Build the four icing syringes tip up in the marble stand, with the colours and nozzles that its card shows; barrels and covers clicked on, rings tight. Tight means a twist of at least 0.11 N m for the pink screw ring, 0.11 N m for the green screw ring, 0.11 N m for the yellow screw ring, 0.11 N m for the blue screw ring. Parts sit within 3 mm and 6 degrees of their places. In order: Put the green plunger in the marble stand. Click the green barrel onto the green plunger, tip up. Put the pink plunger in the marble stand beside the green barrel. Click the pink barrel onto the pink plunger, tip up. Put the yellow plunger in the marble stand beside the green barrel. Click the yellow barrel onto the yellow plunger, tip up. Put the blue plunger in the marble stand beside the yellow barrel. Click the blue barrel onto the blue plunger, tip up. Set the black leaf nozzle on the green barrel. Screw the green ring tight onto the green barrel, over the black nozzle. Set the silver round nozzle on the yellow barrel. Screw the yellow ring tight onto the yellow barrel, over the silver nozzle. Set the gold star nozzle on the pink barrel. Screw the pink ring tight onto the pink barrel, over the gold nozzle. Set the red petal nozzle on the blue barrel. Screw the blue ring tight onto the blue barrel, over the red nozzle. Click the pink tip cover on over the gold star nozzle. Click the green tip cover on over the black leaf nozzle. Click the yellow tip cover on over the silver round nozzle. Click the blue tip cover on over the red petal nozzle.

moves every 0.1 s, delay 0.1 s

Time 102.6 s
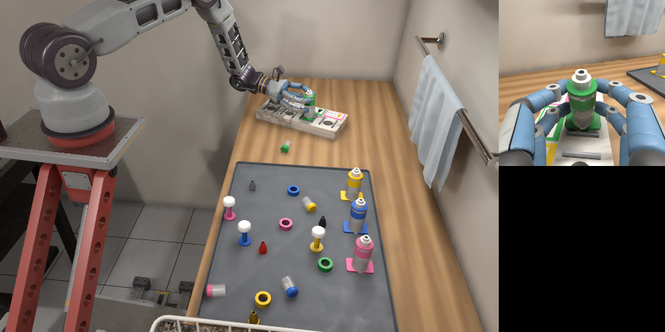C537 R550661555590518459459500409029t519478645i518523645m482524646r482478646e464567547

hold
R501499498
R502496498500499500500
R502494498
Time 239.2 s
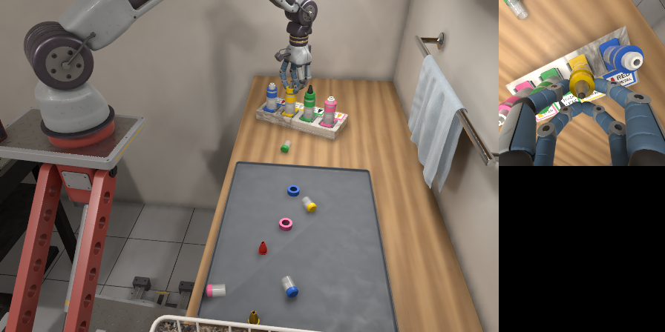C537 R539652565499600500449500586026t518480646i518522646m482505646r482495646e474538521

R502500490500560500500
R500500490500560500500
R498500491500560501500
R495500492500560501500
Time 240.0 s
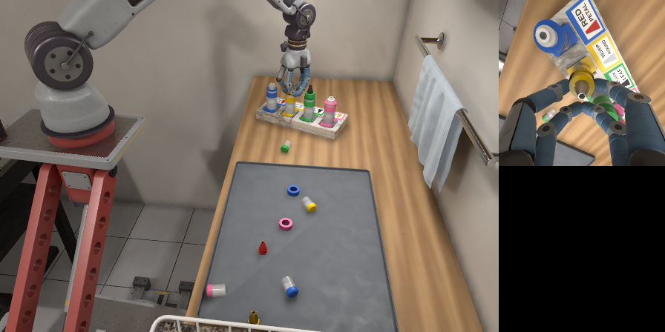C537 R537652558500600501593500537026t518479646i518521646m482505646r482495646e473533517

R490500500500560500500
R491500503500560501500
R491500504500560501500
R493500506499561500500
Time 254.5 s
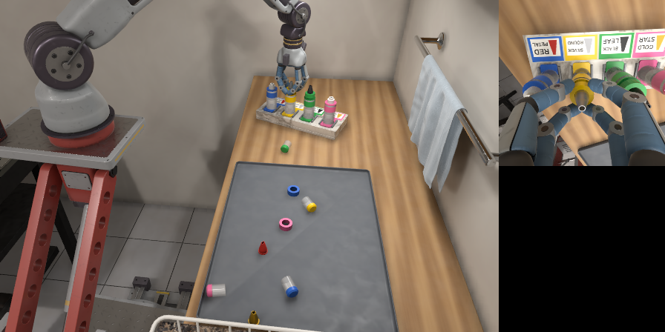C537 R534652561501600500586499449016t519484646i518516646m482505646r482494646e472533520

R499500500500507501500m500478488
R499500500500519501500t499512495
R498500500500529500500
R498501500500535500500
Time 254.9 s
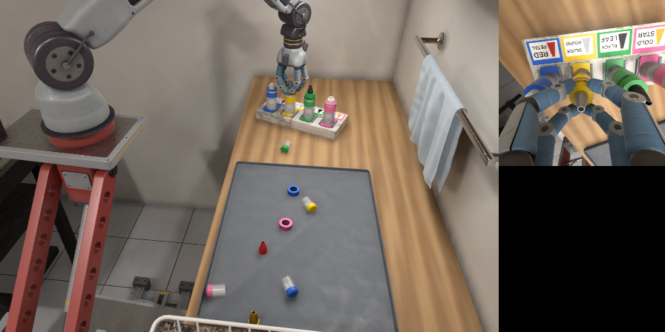C537 R534652562500600500580500439014t519485645i518515645m482504646r482494646e472533520

R498501501500538500500
R499501501500539500500
R499501501500539500500
R499501501500539501500i501483493m500480489
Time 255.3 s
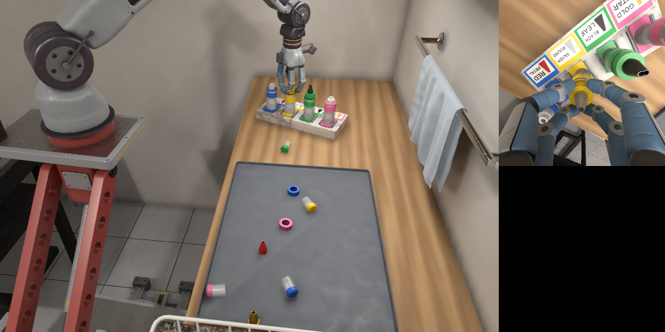C537 R534652562501600500539500408013t519485645i518514645m482503646r482496645e471533520

R499501501499537501500
R499501500499533501500
R499501500500524500500
R500501500500512500500t500513495i501485494r500516492
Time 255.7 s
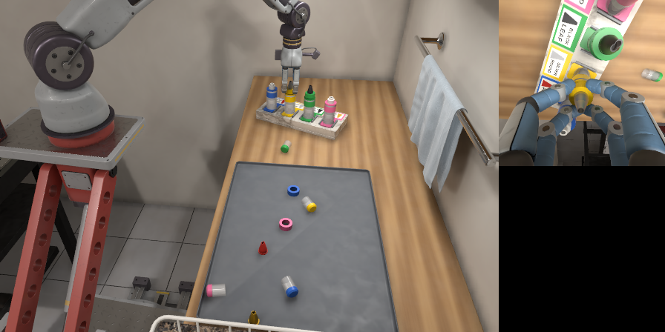C537 R534652562500600499488499401012t519484646i518512644m482504646r482498644e471534520

Ri500484493
hold
hold
R499501500500491501500t500512495i500486494m500479488r500512494
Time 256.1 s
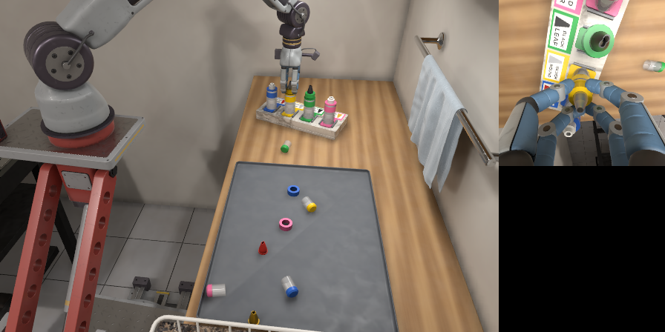C537 R534652562501600499480499402013t519483646i518512645m482507648r482499643e471533520

R499501500500480501500t500505498i500495498m500493495r500499499
R499501500500477501500t499497500i500506501m500510499r500485502
R499500500501480500500t499493501i500509502m500516500r500481503
R499500500501487500500t499493501i500509501m500519501r500480503
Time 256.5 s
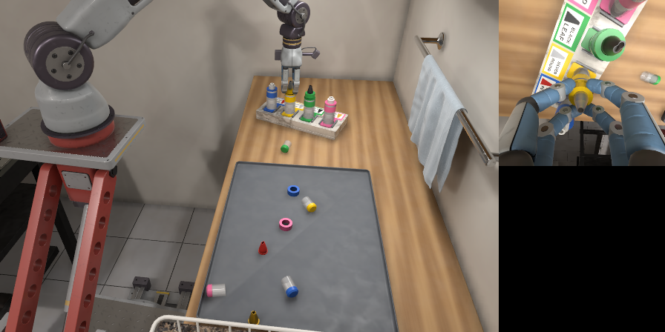C537 R534652562500600499502499400014t519484645i518515645m482506645r482494644e471534520

Rt499495501i500507501m500512501r500488502
Rt500498500i500502500m500504500r500496500
Rt500501500r500501500
Rt500501500m500499500
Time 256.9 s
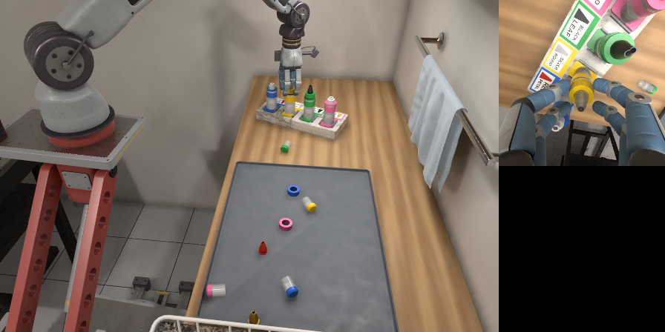C537 R533652562500600500513500401029t518478646i518523647m482523647r482477647e471533520

Ri500499500
R501499500t500499500i500501500m500501500r500499500
R501493500i500501500m500501500r500499500
R500485499
R499469496
R498458490
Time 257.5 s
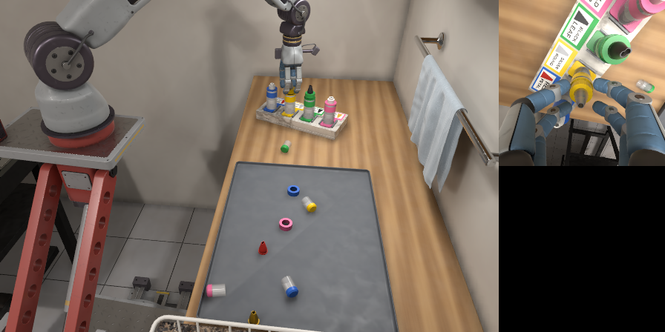C537 R534649562500600500513500401030t518477646i518523647m482523647r482477647e471532519

R496455474500503500500
R494465458500507500500
R491483445500510500500
R490499441499512501500
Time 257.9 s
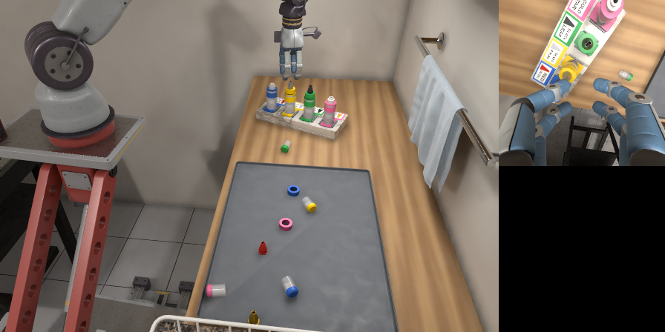C537 R532633552501600500509500400031t518477646i518523647m482523647r482477647e465518511

R490510439499514501500
R490513439500516500500
R490514439500517500500
R490513439499517500500
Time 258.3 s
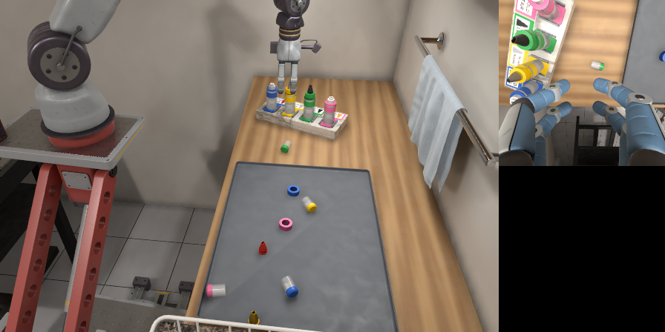C537 R528635527500600500489500401031t518477646i518523647m482523647r482477647e463510498

R490513439499517500500
R489514439499518500500
R490514439500519500500
R490513439500519500500
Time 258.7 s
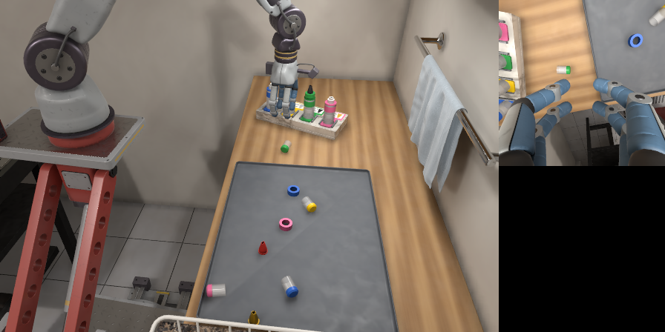C537 R523641501500600500464500407031t518477646i518523647m482523647r482477647e464507486

R490513438499520500500
R490514439499520500500
R490514439500520500500
R489514439500520500500
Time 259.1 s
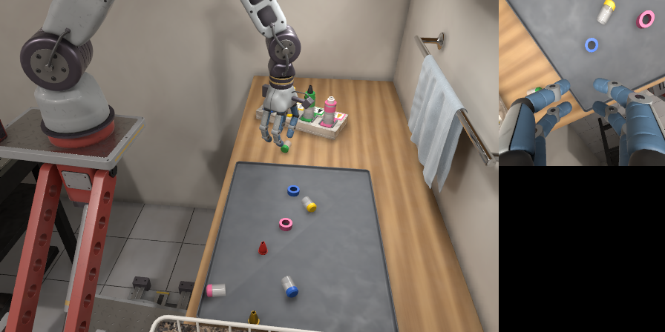C537 R519647476500600500439500421031t518477646i518523647m482523647r482477647e466507472

R490514439499520500500
R489514439499520501500
R490514439499520500500
R490514439499520500500
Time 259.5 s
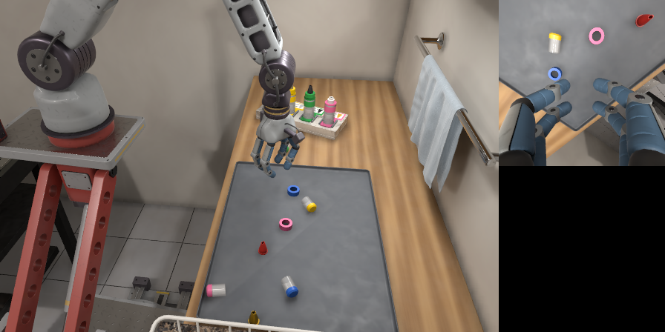C537 R515652450500600500419500442031t518477646i518523647m482523647r482477647e467509457

R490514439500519500500
R489514439500519500500
R489513439499519500500
R489514439499518500500
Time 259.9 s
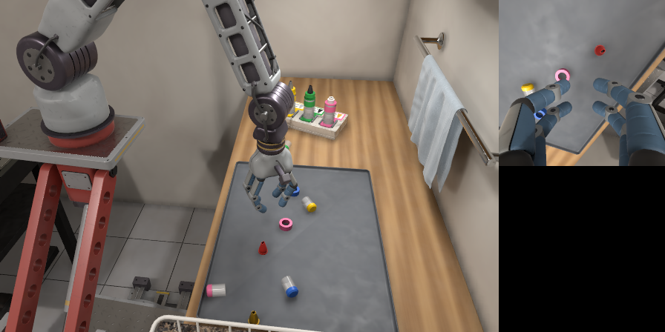C537 R511658425500600501406501467031t518477646i518523647m482523647r482477647e468514440

R490514439499517500500
R490514439499516500500
R490513439499515500500
R489513440500514500500
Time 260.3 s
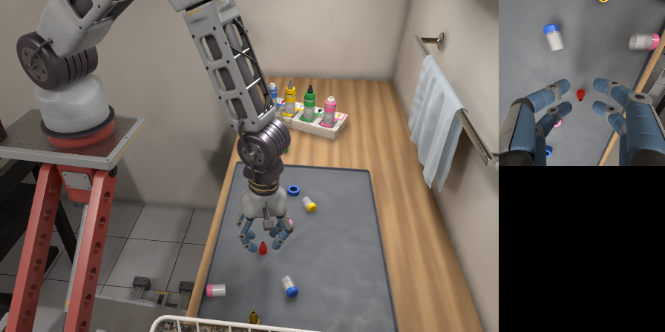C537 R507664399500600500400500492031t518477646i518523647m482523647r482477647e466521424

R490513444500512500500
R491512451499510500500
R494508466499506500500
R497504480499503500500
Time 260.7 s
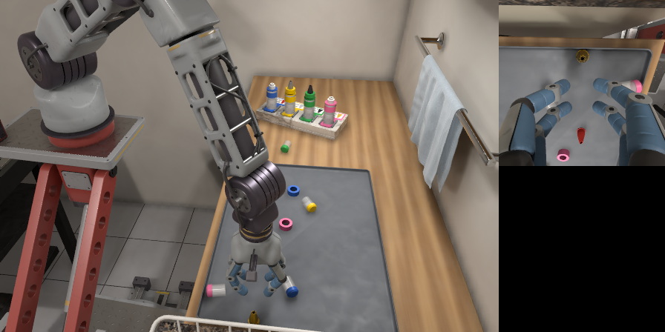C537 R503669376500600500400500510031t518477646i518523647m482523647r482477647e462529409

R499502491
R500500497500501500500
hold
hold
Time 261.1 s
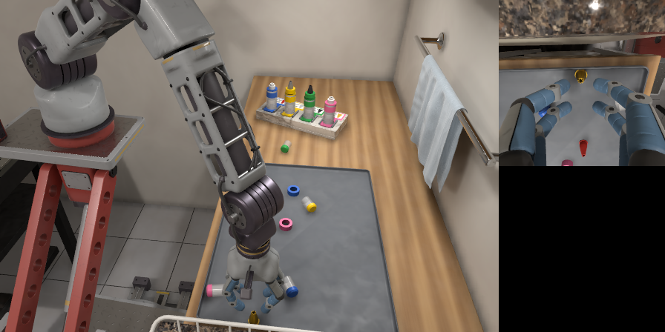C537 R502671370500600500401500513031t518477646i518523647m482523647r482477647e461531406

R500510500
R500520500
R500525500
R500521500499500500500
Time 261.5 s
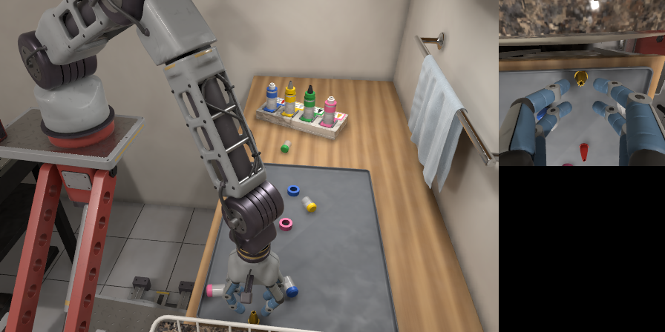C537 R502674370500600500401500513031t518477646i518523647m482523647r482477647e462534405

R501513500
hold
R500500500
hold
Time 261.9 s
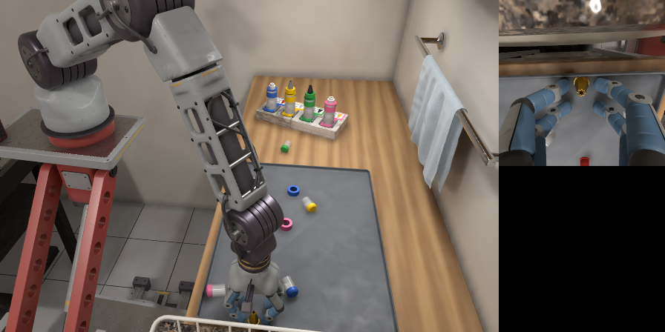C537 R502680370500600499401500513031t518477646i518523647m482523647r482477647e464538404

Rt500501500i500498500m500498500r500502500
Rt500505500i500495500m500495500r500505500
Ri500495500r500505500
Rt500505500i500495500m500495500r500505500
Rt500505500i500495500m500495500r500505500
Rt500505500i500495500m500495500r500505500
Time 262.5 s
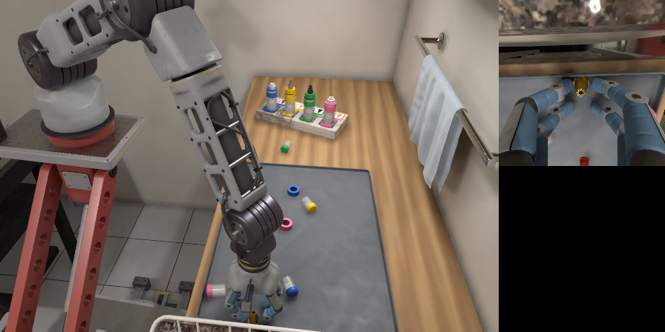C537 R502680370500600499401500513021t518482646i518519647m482518647r482482647e464538404

Rt500505500i500495500m500495500r500505500
Rt500499500i500500499m500495500r500505500
Ri500500499m500495500r500505500
Rm500495500r500506500
